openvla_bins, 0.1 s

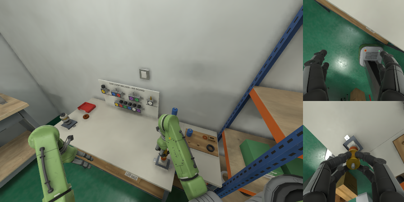R 78 297 641, 0 78 63, 85 -33 41, 7, tips 19 -12 146, 18 11 146, -18 13 146, -18 -14 146. L -395 329 557, 0 78 62, 99 -7 9, 126, tips 18 74 147, 18 -74 147, -18 -74 147, -18 74 147. Base. Camera 802, 0 -78 -62

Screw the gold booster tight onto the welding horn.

128 128 128 128 128 128 0 128 128 128 128 128 128 128 128 128 128 128 128 128 128 128 128 128 128 255 128 128 128 128 128 128 128 128 128 128 128 128 128 128 128
